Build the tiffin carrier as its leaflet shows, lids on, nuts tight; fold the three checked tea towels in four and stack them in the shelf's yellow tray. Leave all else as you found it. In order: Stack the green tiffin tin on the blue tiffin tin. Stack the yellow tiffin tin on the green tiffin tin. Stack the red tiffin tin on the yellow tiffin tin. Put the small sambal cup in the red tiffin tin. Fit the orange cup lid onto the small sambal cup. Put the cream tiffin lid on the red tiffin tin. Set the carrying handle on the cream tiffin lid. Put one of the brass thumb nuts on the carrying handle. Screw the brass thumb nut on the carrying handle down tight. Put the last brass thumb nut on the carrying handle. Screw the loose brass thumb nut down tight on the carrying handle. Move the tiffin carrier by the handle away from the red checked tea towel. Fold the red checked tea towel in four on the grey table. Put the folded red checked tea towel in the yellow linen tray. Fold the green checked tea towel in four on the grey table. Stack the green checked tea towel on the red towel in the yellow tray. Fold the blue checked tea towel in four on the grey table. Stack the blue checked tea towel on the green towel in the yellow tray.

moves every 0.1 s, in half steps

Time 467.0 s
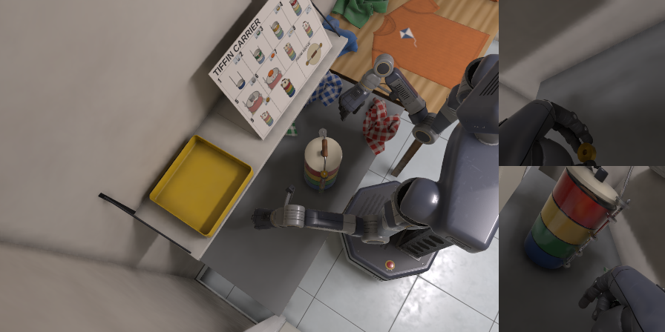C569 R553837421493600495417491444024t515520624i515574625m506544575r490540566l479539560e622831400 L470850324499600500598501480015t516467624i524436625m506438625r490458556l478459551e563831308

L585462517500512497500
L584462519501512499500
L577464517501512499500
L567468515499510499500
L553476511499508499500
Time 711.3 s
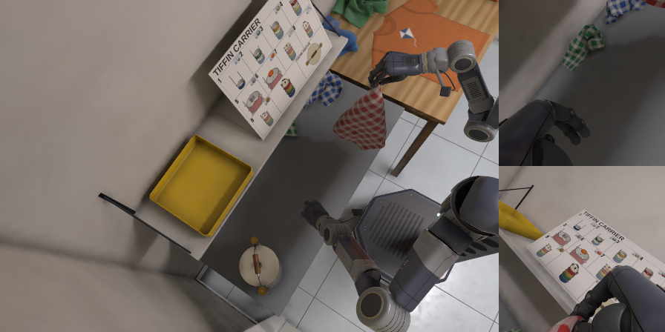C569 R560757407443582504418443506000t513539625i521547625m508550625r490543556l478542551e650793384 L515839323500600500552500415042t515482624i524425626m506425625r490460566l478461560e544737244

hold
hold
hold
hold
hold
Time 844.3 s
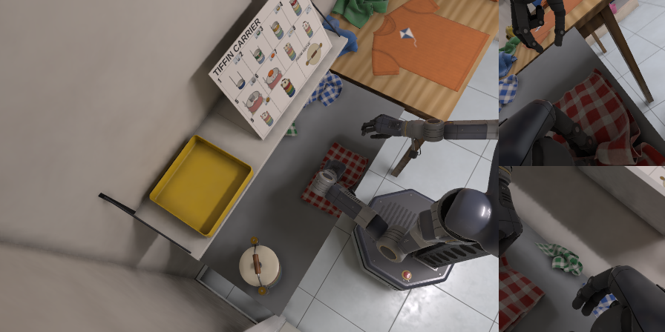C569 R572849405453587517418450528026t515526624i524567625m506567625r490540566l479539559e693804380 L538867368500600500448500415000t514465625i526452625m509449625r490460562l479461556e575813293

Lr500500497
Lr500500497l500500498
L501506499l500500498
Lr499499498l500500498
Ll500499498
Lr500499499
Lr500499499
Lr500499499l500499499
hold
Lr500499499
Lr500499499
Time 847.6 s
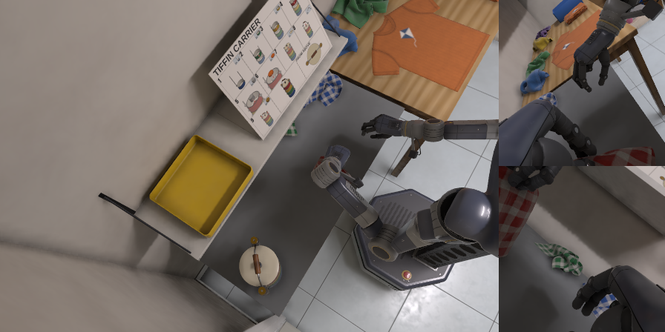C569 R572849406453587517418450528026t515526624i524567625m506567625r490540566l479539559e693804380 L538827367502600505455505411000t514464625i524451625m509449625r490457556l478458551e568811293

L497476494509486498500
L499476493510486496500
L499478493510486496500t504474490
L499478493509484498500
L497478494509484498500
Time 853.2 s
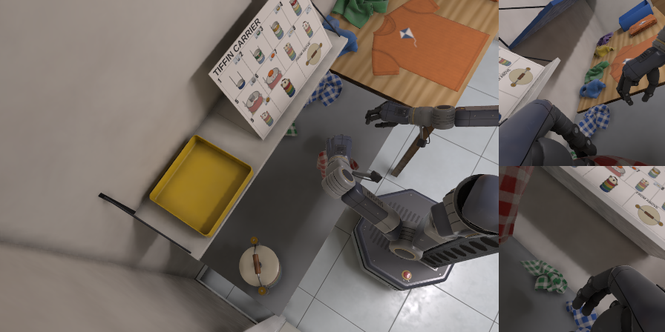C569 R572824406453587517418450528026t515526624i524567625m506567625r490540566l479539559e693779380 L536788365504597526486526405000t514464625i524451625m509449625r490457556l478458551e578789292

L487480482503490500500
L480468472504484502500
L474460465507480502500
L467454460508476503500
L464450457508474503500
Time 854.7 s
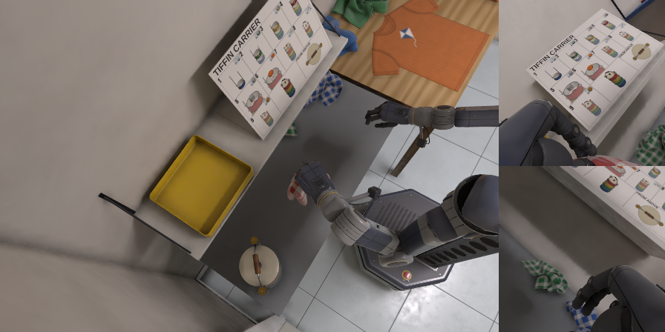C569 R572824405453587517418450528026t515526624i524567625m506567625r490540566l479539559e693779380 L505751334476589540543546422000t514464625i524451625m509449625r490457556l478458551e564783285

L457454464506478503500e467480478
L456456467506478503500e467478478
L456456469506480503500
L455456471504482504500
L455460474503484503500
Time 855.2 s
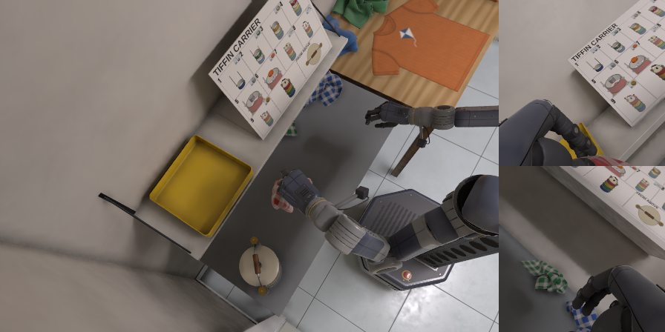C569 R572824405453587517418450528026t515526624i524567625m506567625r490540566l479539559e693779380 L492739325466586539555551435000t514464625i524451625m509449625r490457556l478458551e554777280

L454462476503484503500
L454460476503484503500
L454460476503486503500
L453462478501486504500
L453462478501486504500
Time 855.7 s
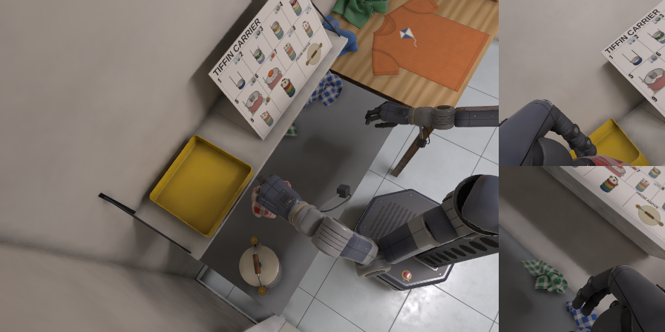C569 R571824405453587517418450528026t515526624i524567625m506567625r490540566l479539559e693779380 L478729318459584535563554444000t514464625i524451625m509449625r490457556l478458551e545769277

L453462478503486503500
L456462478503486503500
L457464479503486503500
L459466481503486503500
L468472486501490504500
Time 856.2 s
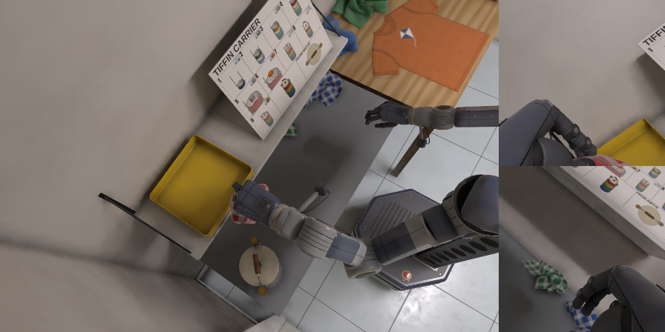C569 R571824405453587517418450528026t515526624i524567625m506567625r490540566l479539559e693779380 L464719312453583532569556454000t514464625i524451625m509449625r490457556l478458551e537760276

L479480489500492503500
L492490494
L501494499
hold
hold
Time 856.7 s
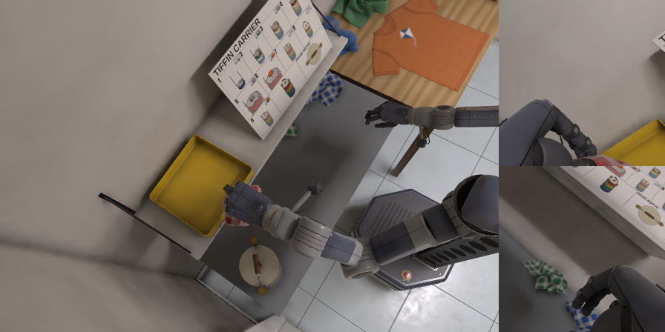C569 R571824405453587517418450528026t515526624i524567625m506567625r490540566l479539559e693779380 L461716311452582530570557456000t514464625i524451625m509449625r490457556l478458551e536758276

L504498502501500501500
hold
B501500500
B509500500
B522500500
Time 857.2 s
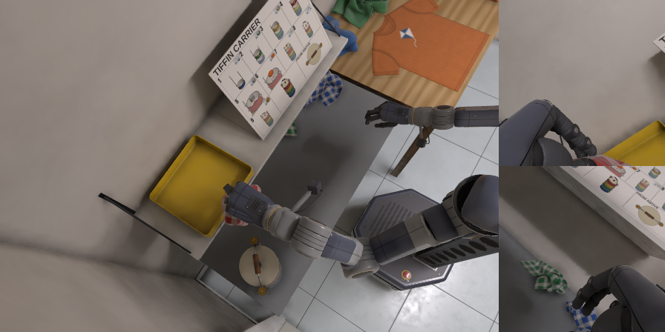C569 R571824406453586517418450528026t515526624i524567625m506567625r490540566l479539559e692779380 L461716311451581531569558457000t514464625i524451625m509449625r490457556l478458551e535758277

B535500500
B541500500
B540500500
B532500499
B519500499
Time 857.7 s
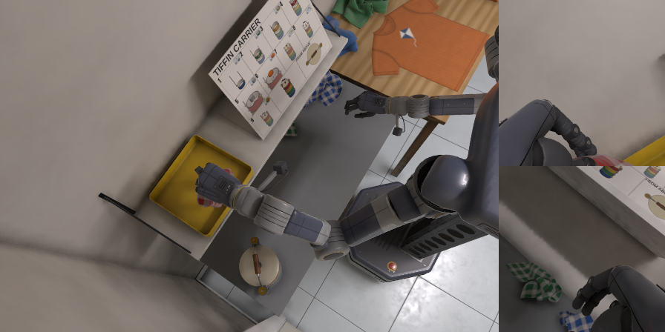C569 R552825418454587516418451529026t515526624i524567625m506567625r490540566l479539559e676779391 L441718325452582530570557456000t514464625i524451625m509449625r490457556l478458551e518758288

hold
hold
hold
hold
hold
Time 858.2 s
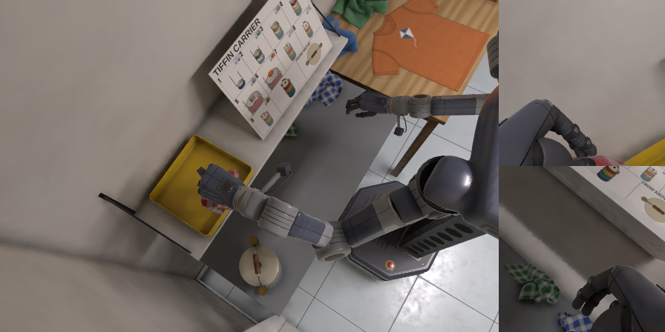C569 R555823417453586517418450528026t515526624i524567625m506567625r490540566l479539559e675779392 L444715322451581531569558457000t514464625i524451625m509449625r490457556l478458551e518758289

hold
hold
hold
hold
hold
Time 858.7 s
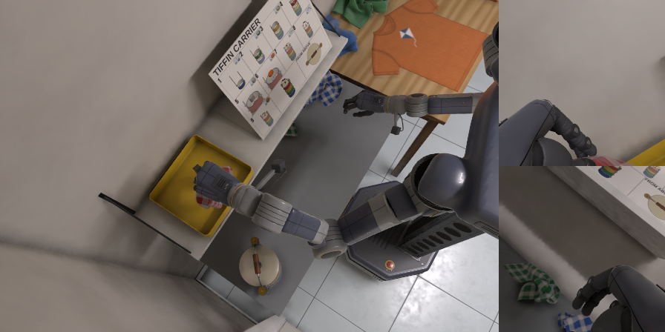C569 R553824418453587517418450528026t515526624i524567625m506567625r490540566l479539559e675779392 L442716324451582531569558457000t514464625i524451625m509449625r490457556l478458551e517758289

hold
L498500504
hold
hold
hold
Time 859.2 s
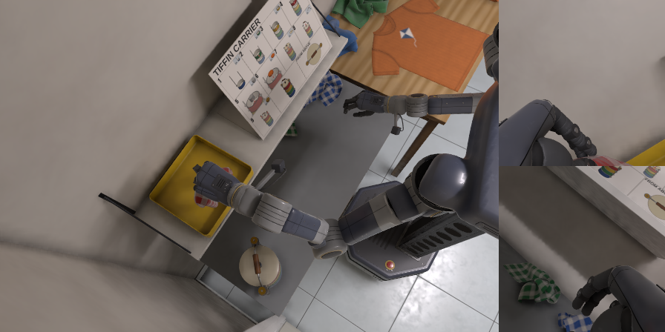C569 R553824418453587517418450528026t515526624i524567625m506567625r490540566l479539559e675779392 L442717324451582531569558456000t514464625i524451625m509449625r490457556l478458551e517758289

R504498499
hold
hold
hold
hold
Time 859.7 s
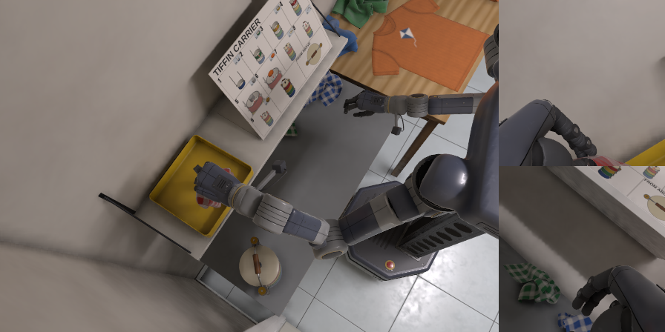C569 R553824418453587517418450528026t515526624i524567625m506567625r490540566l479539559e675779392 L442716324451582531569558457000t514464625i524451625m509449625r490457556l478458551e517758289

L504498502
hold
hold
hold
hold
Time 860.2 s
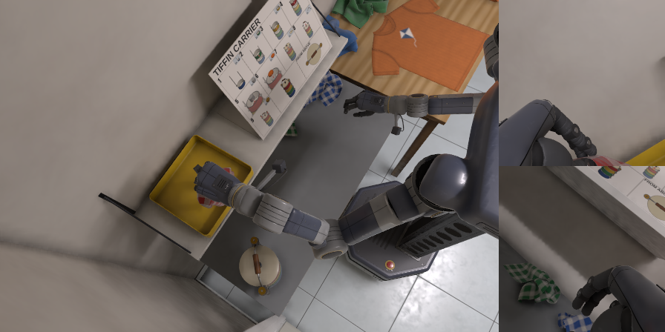C569 R553824418453587517418450528026t515526624i524567625m506567625r490540566l479539559e675779392 L442716324451582531569558457000t514464625i524451625m509449625r490457556l478458551e517758289

hold
E501500
E516496
E544490
E576482
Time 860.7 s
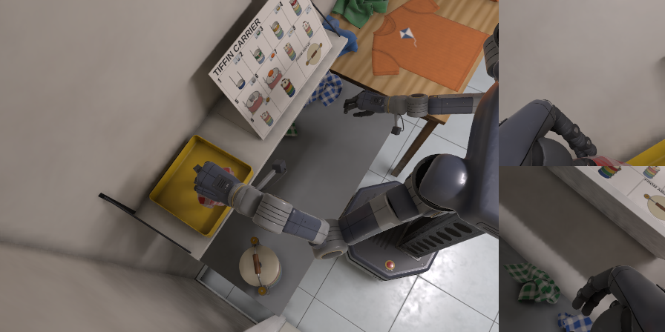C569 R553824418453587517418450528026t515526624i524567625m506567625r490540566l479539559e675779392 L442716324451582531569558457000t514464625i524451625m509449625r490457556l478458551e517758289

E596478
E597477
E577482
hold
hold
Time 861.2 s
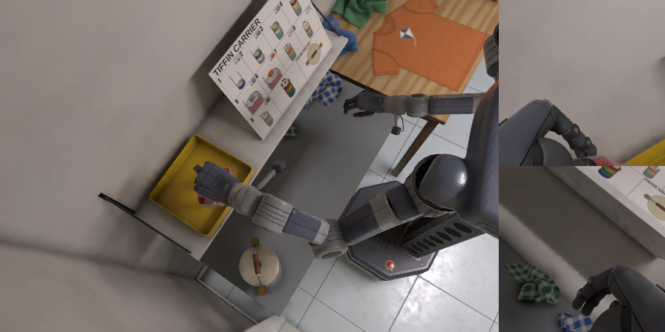C569 R553824418453587517418450528026t515526624i524567625m506567625r490540566l479539559e675779392 L442716324451582531569558457000t514464625i524451625m509449625r490457556l478458551e517758289

hold
hold
hold
hold
hold
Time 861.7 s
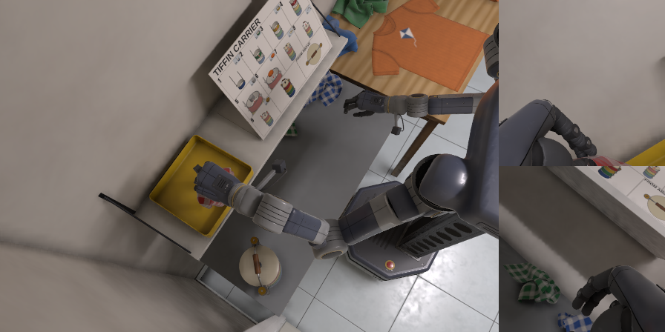C569 R553824418453587517418450528026t515526624i524567625m506567625r490540566l479539559e675779392 L442716324451582531569558457000t514464625i524451625m509449625r490457556l478458551e517758289

hold
hold
hold
hold
L513502493497500496500
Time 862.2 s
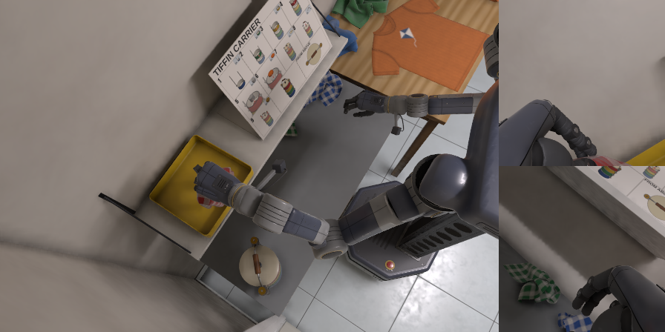C569 R553824418453587517418450528026t515526624i524567625m506567625r490540566l479539559e675779392 L442716324451582531569558457000t514464625i524451625m509449625r490457556l478458551e517758289

L524508487494502493500
L531512481494502489500
L534514479493502487500
L536514478491502487500
L537514480491502487500
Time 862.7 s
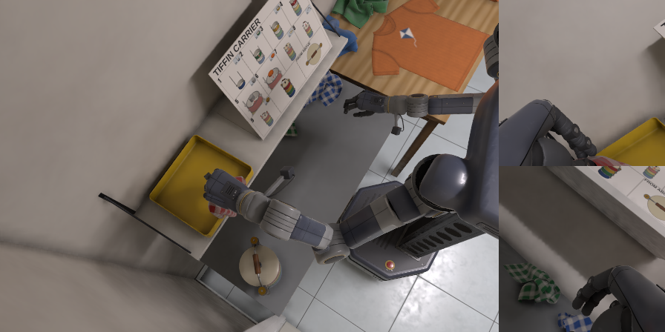C569 R553824418453587517418450528026t515526624i524567625m506567625r490540566l479539559e675779392 L450720319460588526574548452000t514464625i524451625m509449625r490457556l478458551e518758286

L533520481491502487500
L529526484491502486500
L524534487491502486500
L516540491493502487500
L509544496494500489500
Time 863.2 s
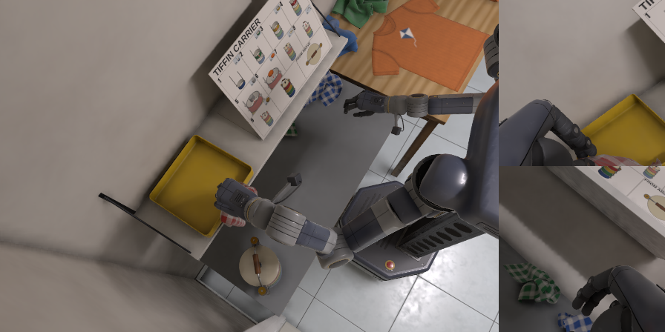C569 R553824418453587517418450528026t515526624i524567625m506567625r490540566l479539559e675779392 L456729314472594519578534448000t514464625i524451625m509449625r490457556l478458551e521760283

L504546499494500491500
L502546502494500491500
L502546502494500491500
L499544504493500493500
L495542507494500493500
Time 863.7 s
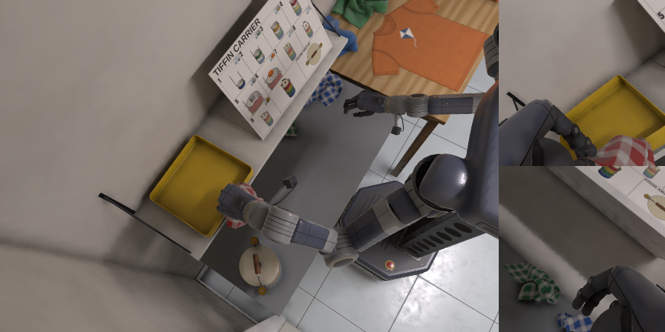C569 R553824418453587517418450528026t515526624i524567625m506567625r490540566l479539559e675779392 L456743314479597514580525446000t514464625i524451625m509449625r490457556l478458551e525765285

L488536511497500495500
L481528516497500496500
L475518519497500496500
L475512519
L475508519
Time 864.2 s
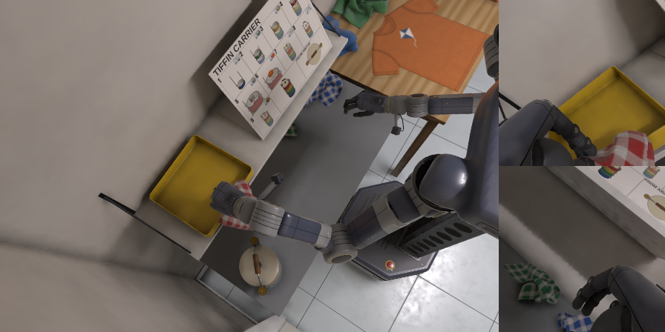C569 R553824418453587517418450528026t515526624i524567625m506567625r490540566l479539559e675779392 L451750318484598511581520445000t514464625i524451625m509449625r490457556l478458551e524766287

L475506519498500500500
L475508519
L473508520e490490502
L473508520500500500500
L475508517
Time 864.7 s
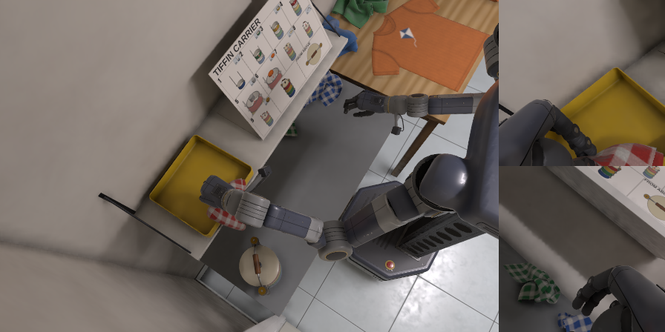C569 R553824418453587517418450528026t515526624i524567625m506567625r490540566l479539559e675779392 L442753323484598510581519445000t514464625i524451625m509449625r490457556l478458551e521763289

L475508519500500500500
L475508519
L477508519
L477506519
L477506517
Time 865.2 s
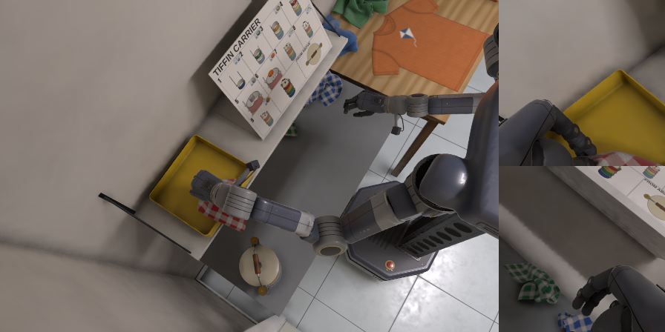C569 R553824418453587517418450528026t515526624i524567625m506567625r490540566l479539559e675779392 L435756329485598510581518445000t514464625i524451625m509449625r490457556l478458551e518761292

L477508517
L477506517
L477506517
L477506519
L479506517
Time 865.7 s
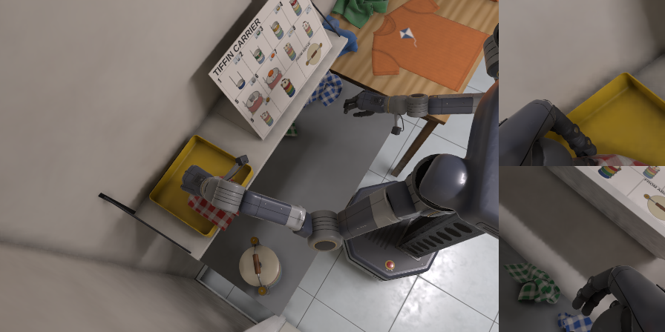C569 R553824418453587517418450528026t515526624i524567625m506567625r490540566l479539559e675779392 L428758333485598510581518445000t514464625i524451625m509449625r490457556l478458551e515758295

L479506517500500502500
L479506517
L479506517500500502500
L479506519
L479506517500500502500
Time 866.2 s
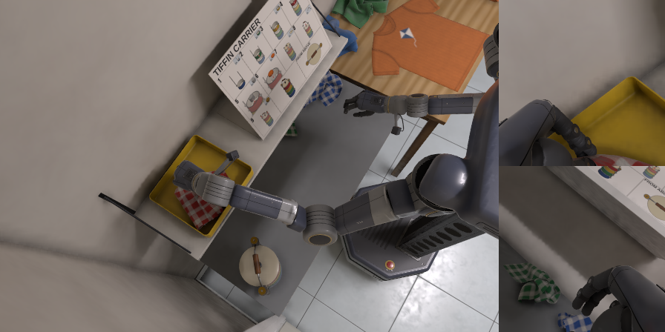C569 R553824418453587517418450528026t515526624i524567625m506567625r490540566l479539559e675779392 L421760338484598511581519445000t514464625i524451625m509449625r490457556l478458551e512755298

L479504517
L479504517501498504500
L479506517
L481506516
L484504513
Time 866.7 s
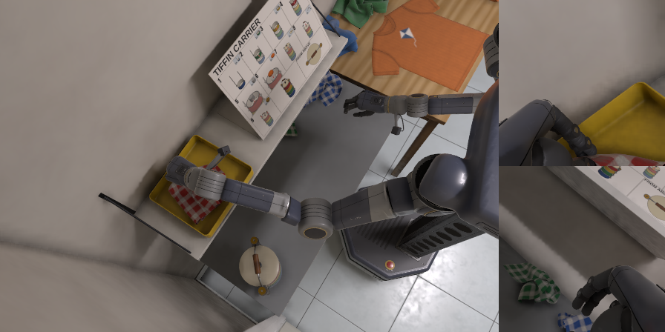C569 R553824418453587517418450528026t515526624i524567625m506567625r490540566l479539559e675779392 L414763343483598511581521445000t514464625i524451625m509449625r490457556l478458551e510751302

L491502508
hold
hold
hold
L504498499502500500500
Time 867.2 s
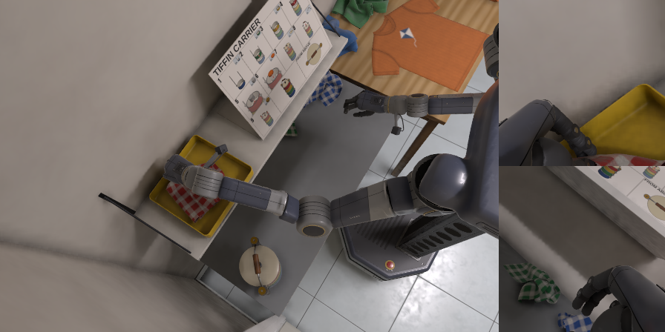C569 R553824418453587517418450528026t515526624i524567625m506567625r490540566l479539559e675779392 L412763344482598511581521445000t514464625i524451625m509449625r490457556l478458551e509750303

hold
R500498498498500500500 L506492499
R496494491496500499500 L513482495500500502500
R495490487493500497500t500499500i500501500m500501500 L518468490501500504500
R494488483491498498500 L524458487503500505500
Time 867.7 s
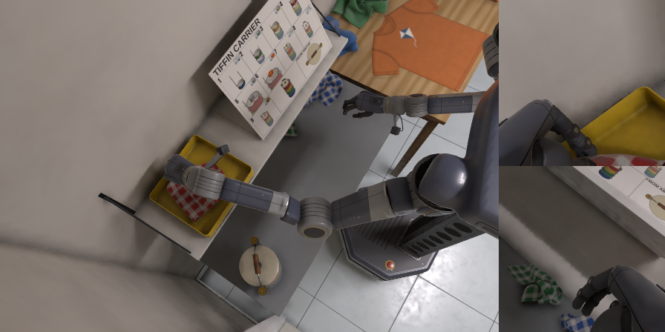C569 R552823416454588514418452530026t515526624i524567625m506568625r490540566l479539559e674779395 L414760343481597512581522446000t514464625i524451625m509449625r490457556l478458551e510751302

R492486483491498498500 L527452484503500505500
R492488483491500498500 L529450484503500505500
R492488483491500498500t500499500i500501500 L527450484505502505500e502498481
R492488483491498498500 L527450484505502505500
R493488485491498498500t500499500m500501500 L527450484503500505500
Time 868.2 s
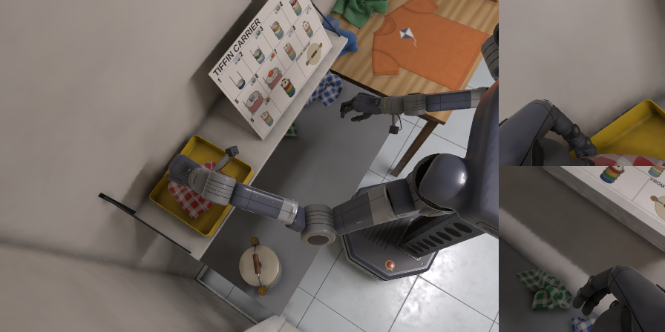C569 R549820411456590506416457533029t515525624i524569625m506568625r490540566l479539559e672780400 L421747338476596516579529446000t514464625i524451625m509449625r490457556l478458551e511752297

R495490485491500498500 L527450484503500505500
R494488483491500498500t500499500i500501500m500501500 L530450486503500505500
R492488483491498498500 L533452483506500507500
R492488483493498495500t500499500m500501500 L537454482506500507500
R492488483493500495500 L539454482506500507500
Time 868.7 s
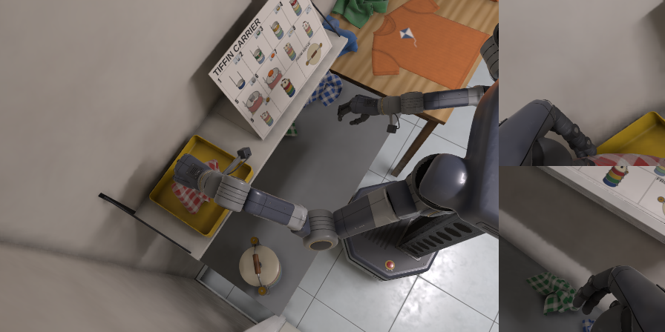C569 R547817407459591499414462535031t515524624i524570625m506570625r490540566l479539559e669782403 L428734334470593520577536448000t514464625i524451625m509449625r490457556l478458551e512752294

R492488483491500498500t500499500 L541454481506500509500
R495490485491498498500 L543456481506500511500
R495490485491498498500t500499500i500501500m500501500 L549458482506502511500
R493488485491500498500 L556462482506502509500
R493488485491500498500t500499500i500501500 L562470485508502509500
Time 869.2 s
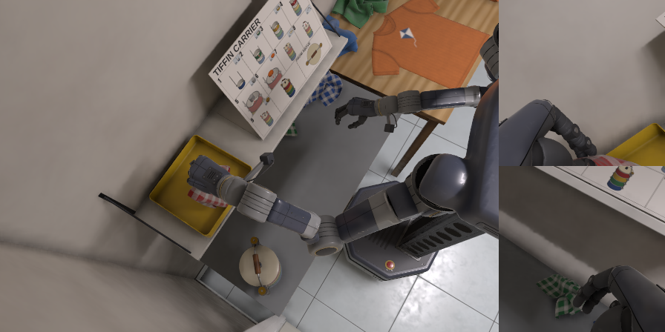C569 R544814402461592491413467538032t515523624i524571625m506571625r490540566l479539559e665784403 L440722329461589526573546450000t514464625i524451625m509449625r490457556l478458551e515755291

R494488483491498498500 L569482488508504509500e521524485
R494488483491498498500t500499500i500501500m500501500 L576492493506506507500
R494488483491500498500 L579502498503508505500
R493488485491500498500 L582510502503508504500
R493490485491498498500 L582514502503508504500
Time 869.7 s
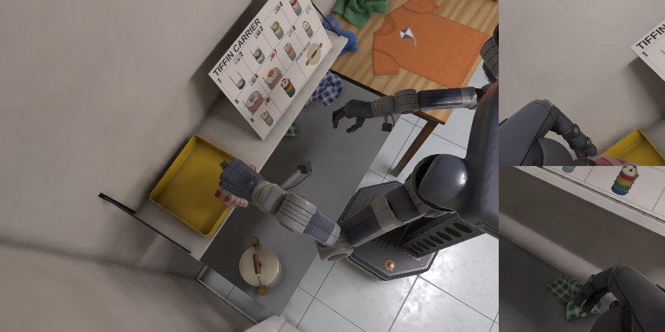C569 R542811397464592483412473539034t515522624i524572625m506572625r490540566l479539559e661786403 L460721327457584532567554449000t514464625i524451625m509449625r490457556l478458551e522764288

R493490485491498498500t500499500i500501500 L580518502502510502500
R493488485491500498500 L577524505502510500500
R493488485491500498500t501498500m500501500 L573532507501508496500
R492488483491498498500 L567542509498508492500
R492490483491498498500i500501500m500501500 L558552513496510491500
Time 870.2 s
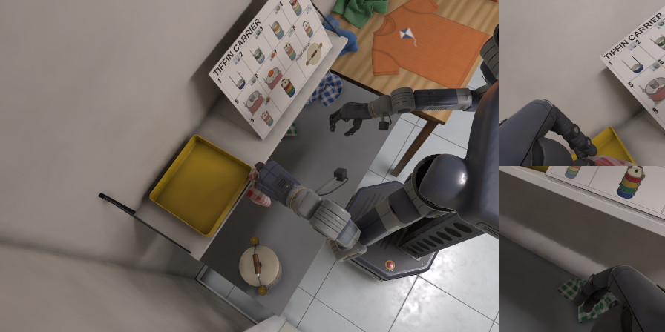C569 R539808392466591475411478540037t515521624i524573625m506573625r490540566l479539559e656787401 L480729328461584536564553445000t514464625i524451625m509449625r490457556l478458551e533774289

R492490483491500496500 L546560515495510487500
R495490485493500495500m500501500 L536566517495508485500
R493488485491498498500 L530570518492506483500
R492488483491498498500t500499500 L526570519492506481500
R493488485491500498500 L524570519492506481500
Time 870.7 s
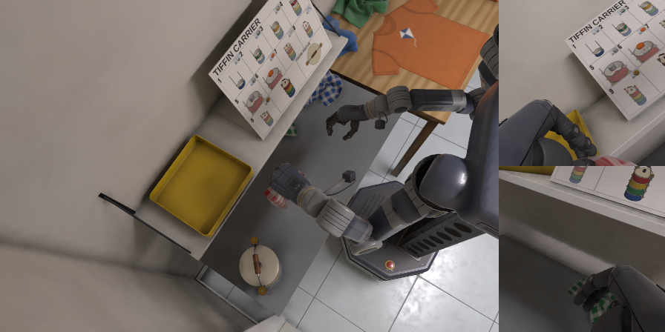C569 R536806387469589467410484541038t515520624i524573625m506574625r490540566l479539559e650789400 L490748332476591534566541437000t514464625i524451625m509449625r490457556l478458551e546783295

R494490483491500498500i500501500m500501500 L524572518492506481500
R494490483491500498500 L524572518492506483500
R492488483491498498500t500499500i500501500 L524570518492506483500
R493488485491498498500 L522570518492506483500
R493490485491500498500t500499500i500501500 L522572520492506481500
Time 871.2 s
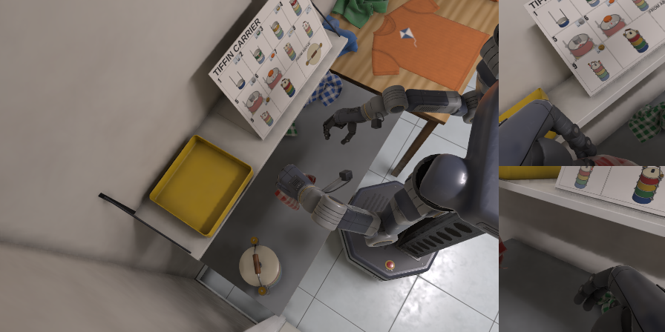C569 R534803382472587460409490541040t515519624i524574625m506575625r490540566l479539559e645790398 L496769337494596528568524431000t514464625i524451625m509449625r490457556l478458551e559788301

R492490483491500498500 L524572519492506481500
R492488483491498498500t500499500m500501500 L524572518492506483500
R495488485493498497500 L522572518492506483500
R495488485491500498500t500499500i500501500m500501500 L522568518492504483500
R492490483491500496500 L522562516493504485500
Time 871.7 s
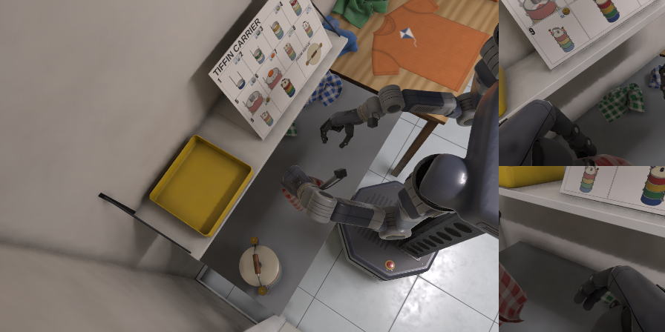C569 R531800378474584453409495541042t515518624i524575625m506576626r490540566l479539559e640790396 L503789342512597521567508426000t514464625i524451625m509449625r490457556l478458551e570790306

R492490483491498496500t500499500m500501500 L517550513495504487500
R493490485493498497500 L512536510496504491500
R496492489496500499500 L507520505
L504508501
L504500499
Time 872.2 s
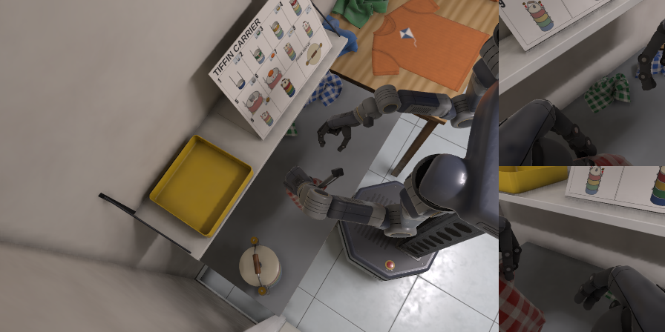C569 R529798374477582448409500541044t515518624i524576625m506576626r490540566l479539559e636791395 L505798344519597517565500424000t514464625i524451625m509449625r490457556l478458551e574791307

hold
hold
hold
hold
hold
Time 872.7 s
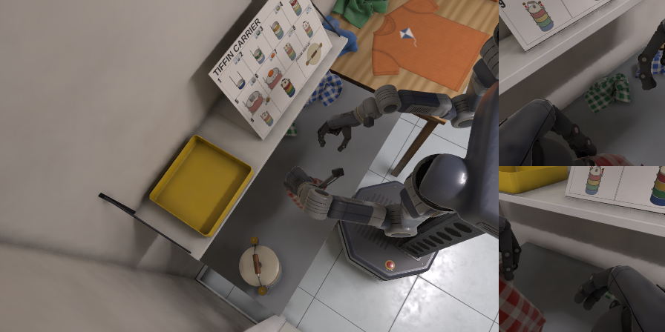C569 R529798374477582448409500541044t515518624i524576625m506576626r490540566l479539559e636791395 L505798344519597517565501424000t514464625i524451625m509449625r490457556l478458551e574791307

hold
hold
L504498499500500498500
hold
L502500502500500500500
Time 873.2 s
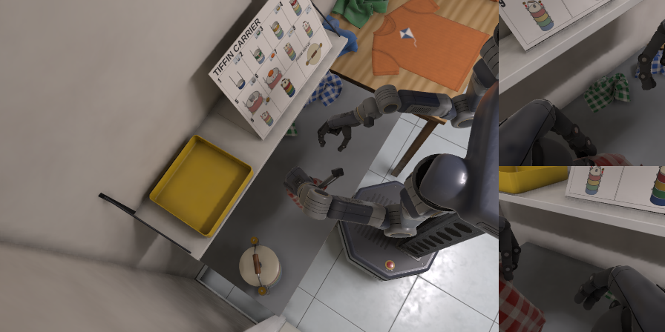C569 R529798374477582448409500541044t515518624i524576625m506576626r490540566l479539559e636791395 L505798344520597517565500424000t514464625i524451625m509449625r490457556l478458551e574791307

hold
hold
hold
hold
hold
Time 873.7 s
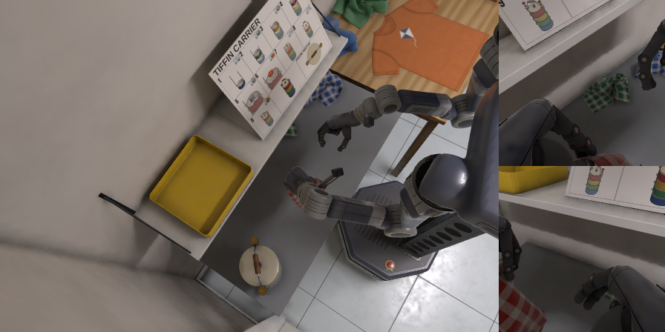C569 R529798374477582448409500541044t515518624i524576625m506576626r490540566l479539559e636791395 L505798344520597517566500424000t514464625i524451625m509449625r490457556l478458551e574791307

hold
hold
hold
hold
hold
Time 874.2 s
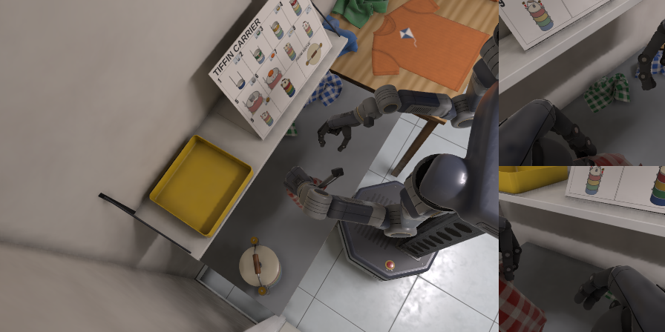C569 R529798374477582448409500541044t515518624i524576625m506576626r490540566l479539559e636791395 L505798344520597517566500424000t514464625i524451625m509449625r490457556l478458551e574791307

hold
hold
hold
hold
hold
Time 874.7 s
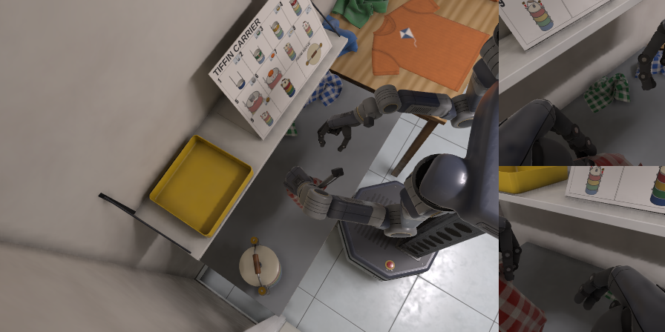C569 R529798374477582448409500541044t515518624i524576625m506576626r490540566l479539559e636791395 L505798344520597517566500424000t514464625i524451625m509449625r490457556l478458551e574791307

hold
hold
hold
hold
hold
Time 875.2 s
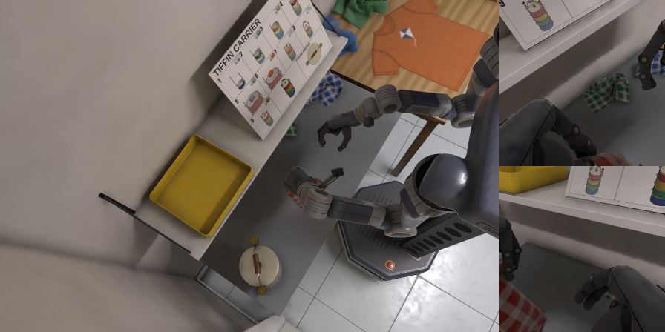C569 R529798374477582448409500541044t515518624i524576625m506576626r490540566l479539559e636791395 L505798344520597517566500424000t514464625i524451625m509449625r490457556l478458551e574791307

hold
hold
R505502503 L512506500496498501500
R506506509 L525514501492496502500
R509510514502498500500 L536522505491494504500
